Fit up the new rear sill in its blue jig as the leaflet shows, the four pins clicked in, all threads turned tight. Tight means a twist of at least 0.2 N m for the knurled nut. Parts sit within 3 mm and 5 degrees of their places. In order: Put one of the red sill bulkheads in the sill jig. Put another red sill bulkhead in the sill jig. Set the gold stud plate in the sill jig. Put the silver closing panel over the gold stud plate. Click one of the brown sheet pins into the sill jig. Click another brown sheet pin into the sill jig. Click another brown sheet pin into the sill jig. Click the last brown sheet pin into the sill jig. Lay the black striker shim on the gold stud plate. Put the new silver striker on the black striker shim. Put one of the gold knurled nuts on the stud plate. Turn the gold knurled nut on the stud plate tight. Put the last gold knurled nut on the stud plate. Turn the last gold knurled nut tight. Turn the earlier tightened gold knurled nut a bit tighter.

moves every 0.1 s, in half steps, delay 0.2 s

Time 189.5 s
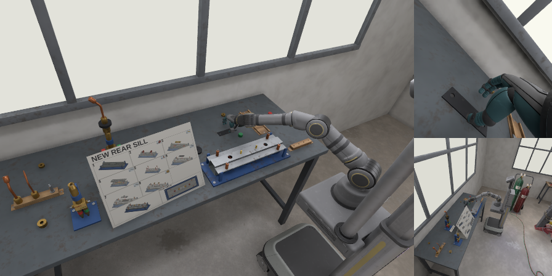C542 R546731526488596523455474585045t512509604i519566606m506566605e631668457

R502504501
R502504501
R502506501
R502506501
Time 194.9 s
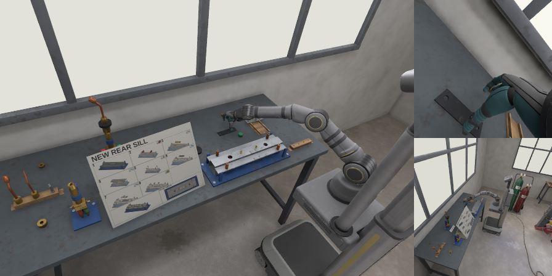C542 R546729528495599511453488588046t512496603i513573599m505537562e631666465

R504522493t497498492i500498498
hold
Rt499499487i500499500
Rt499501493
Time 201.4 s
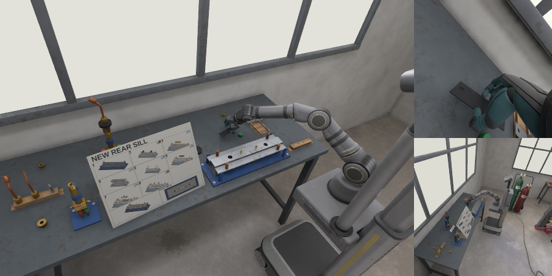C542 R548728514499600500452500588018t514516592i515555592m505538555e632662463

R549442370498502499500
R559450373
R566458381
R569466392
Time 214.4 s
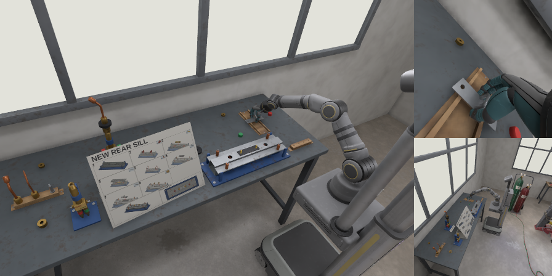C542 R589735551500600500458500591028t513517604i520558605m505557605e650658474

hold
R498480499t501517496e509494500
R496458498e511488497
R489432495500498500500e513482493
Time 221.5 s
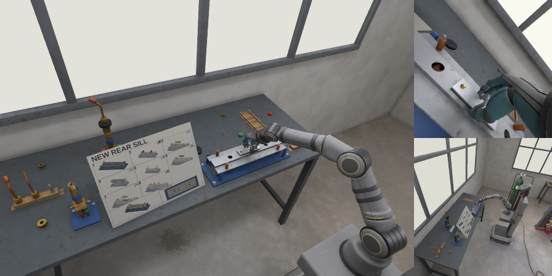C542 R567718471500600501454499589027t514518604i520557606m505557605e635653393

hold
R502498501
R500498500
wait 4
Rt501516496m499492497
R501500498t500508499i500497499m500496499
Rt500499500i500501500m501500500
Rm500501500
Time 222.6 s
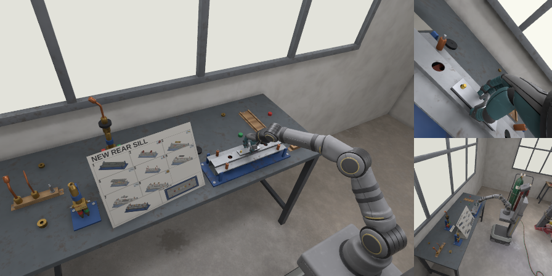C542 R567718470500600501454499589027t514518604i520557606m505557605e635654393

Rt500499500i500502500m500502500
Rt500498500i500502500m500502500
Rt500497500i500504500m500504500
Rt500494500i500509500m500509500
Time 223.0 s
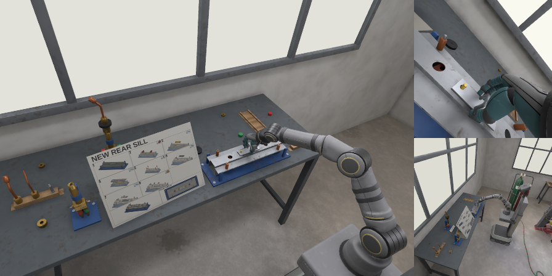C542 R567718470500600501455499589031t513515605i520559606m505559605e635653393

Rt500496500i500510500m500510500
Rt500499500i500506500
R502498501i500501500m500502500
R502484501i500498500m500499500
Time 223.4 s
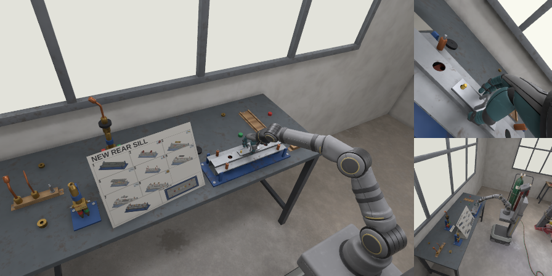C542 R567718470500600501455499589044t513511605i520568606m505568606e635653393

R502460501m500498500
R501430498
R501402494
R496386478
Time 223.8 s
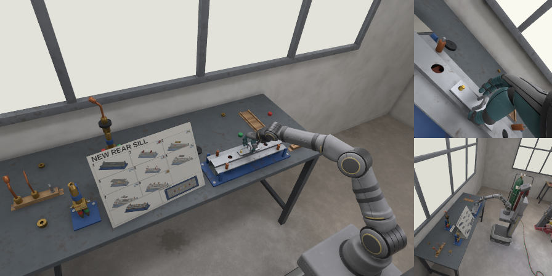C542 R567715470500600501455499589043t513512605i520567606m505568606e635653393

R489378456500498500500
R483386428
R477400405500496500500
R476418390
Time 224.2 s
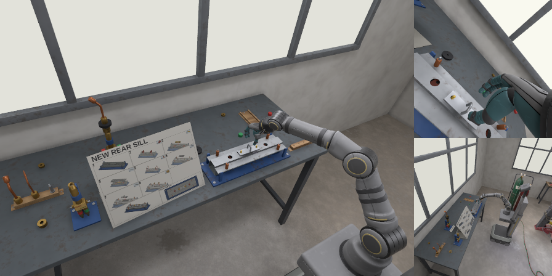C542 R566698466500600501454499589042t513512605i520567606m505567606e637649390

R475432388498496499500
R477446398
R481454411
R486468436
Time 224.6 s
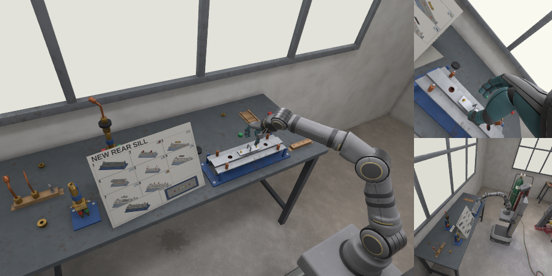C542 R562684449500600501453499588042t513512605i520567606m505567606e639641380

R493480462
hold
hold
hold
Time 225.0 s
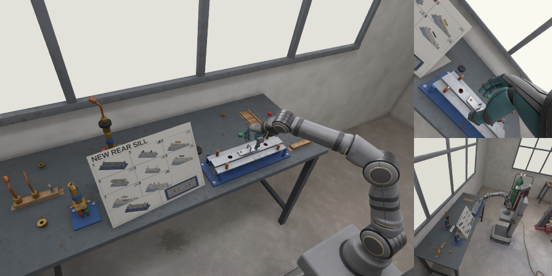C542 R560679439500600501452499588042t513512605i520567606m505567606e640638373

hold
hold
hold
R503500504
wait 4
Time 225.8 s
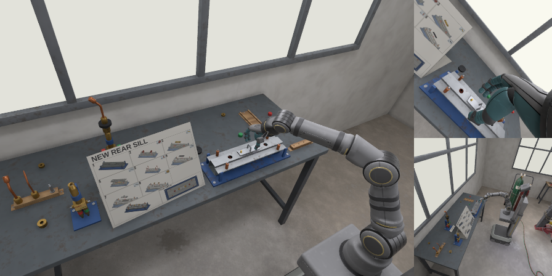C542 R560679439500600501452499588042t513512605i520567606m505567606e640637373

Rt500499500i500501500m500498499
Rt499494501i498507501m499488494
Rt500486500i496515500m499478482
Rt500481499i495519498m500474468
Rt500483498i494515497m500480467
Ri496509498m501491475
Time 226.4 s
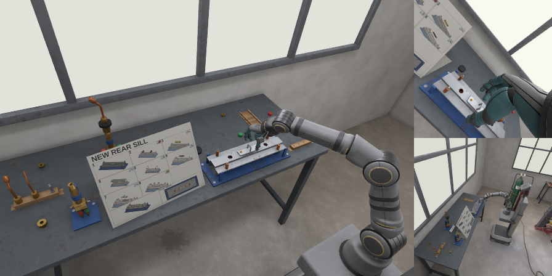C542 R560679439500600501452499588047t513504605i517577606m504551594e640637373

hold
Rm500500494
Rm500500498
R501494503
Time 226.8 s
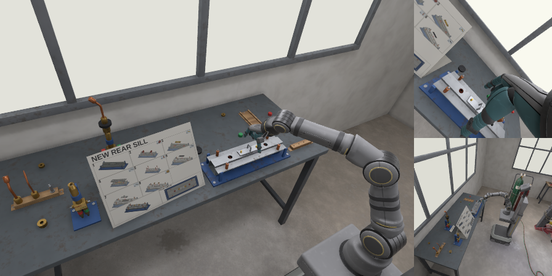C542 R560679439500600501452499588061t513490603i513589604m505537564e640637373

R501482503e503482504
R502464501e503464504
R502444501e504448502
R502432501e502444501
R502432501e500444500
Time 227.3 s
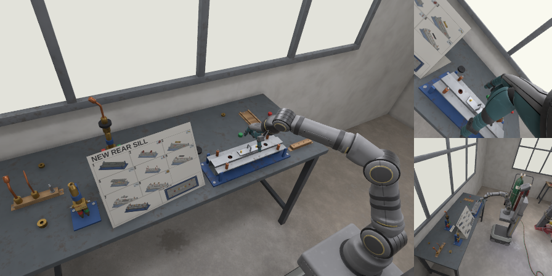C542 R560677439500600501452499588061t513489603i513589604m505537563e640636374

R501438503e500444500
R501442503e500444500
R502448501e500442500
R500462500e503448499
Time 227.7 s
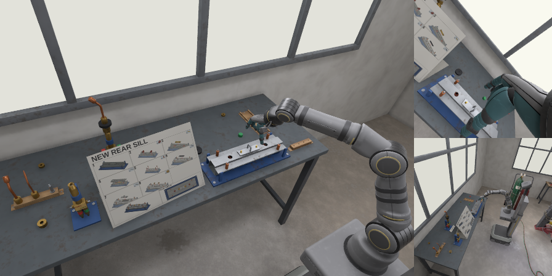C542 R560667439500600501452499588061t513489603i513589604m505537563e640627374

hold
hold
hold
hold
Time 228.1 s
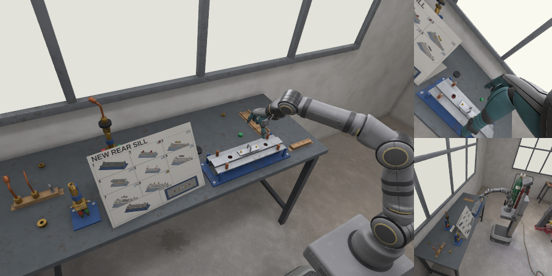C542 R560660439500600501452499588061t513489603i513589604m505537563e640618374

hold
B501502500
B503506500
B505512500
R499500502 B507517500
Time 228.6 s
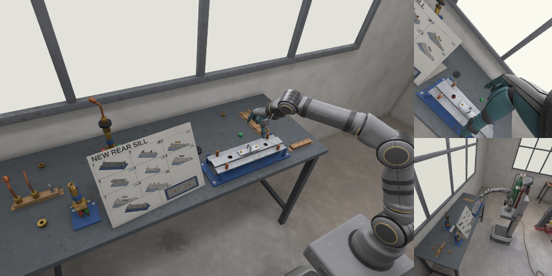C542 R559660439500600501452499588061t513489603i513589604m505537563e640618374

B509522500
B511527500
B514533499
B516537499
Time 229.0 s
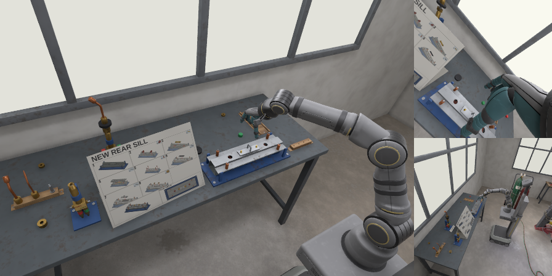C542 R551660439500600501452499588061t513489603i513589604m505537563e633618373

B517541499
B519545500
B521550500
B523554500
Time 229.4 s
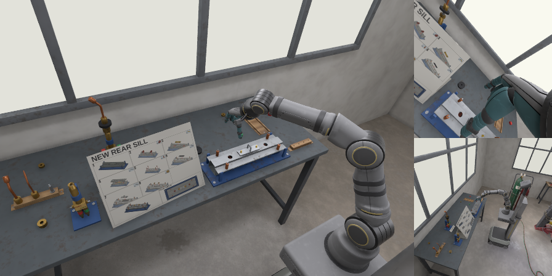C542 R535660437500600501452499588061t513489603i513589604m505537563e617618372

B524557499
B525560499
B526563499
B527565499
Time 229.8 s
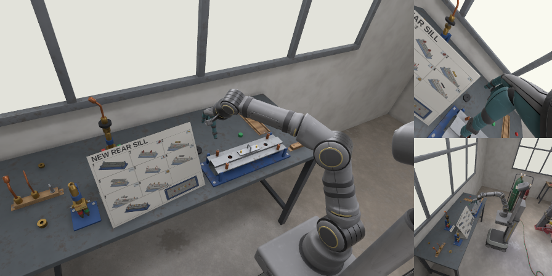C542 R511660435500600501452499588061t513489603i513589604m505537563e594618370

B529568499
B530570499
B530571499
B530572499
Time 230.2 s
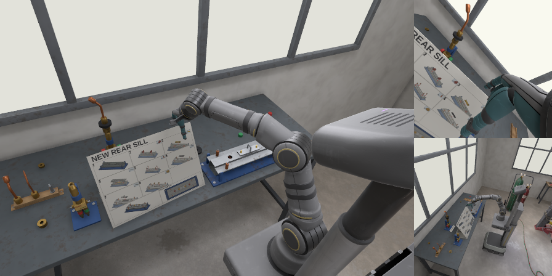C542 R482660433500600501453499588061t513489603i513589604m505537563e566618367

B530573499
B531573500
B531573500
B531573499
